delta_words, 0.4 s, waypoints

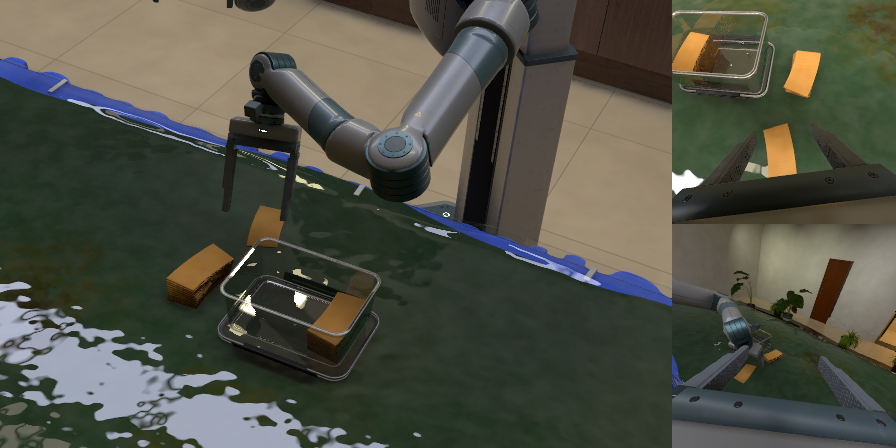R -226 1037 1924, 4 29 -96, -100 -7 -6, 128. L -91 1322 1638, -10 88 -47, -98 -1 19, 99. Camera 2137, 3 64 77, 100 -5 0

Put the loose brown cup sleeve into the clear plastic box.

R right 0 tipaway 0 L right 9 down 18 away 8 tipaway 1 ccw 2 tipright 1
